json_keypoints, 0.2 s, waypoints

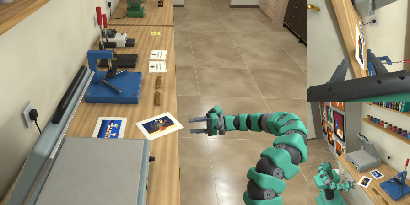R 536 214 19, 0 99 -14, -1 14 99, 59. Camera -496 352 863, 82 4 -57, 5 -100 0
{"arm": {"points": [536.8, 94.7, 35.1, 536.6, 208.1, -20.5, 536.1, 218.9, 57.6]}}

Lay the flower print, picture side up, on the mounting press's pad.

{"arm": {"points": [537.1, 99.3, 31.5, 536.9, 213.9, -20.6, 536.4, 223.0, 54.7]}}
